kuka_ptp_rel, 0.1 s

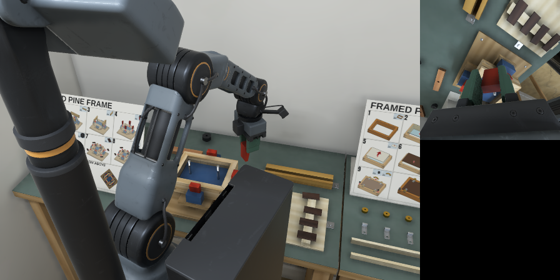R joints 91 29 99 0 51 33, 55 -474 184, 0 -2 -100, -83 55 -1, 29. Torso joints 572. Base. Camera -335 312 882, 44 -65 -61, -85 -53 -4

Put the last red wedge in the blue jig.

PTP_REL {A1 -1.71, A2 -1.60, A3 1.73, A4 0.28, A5 -0.43, A6 -7.26}
GRIP(0.4)
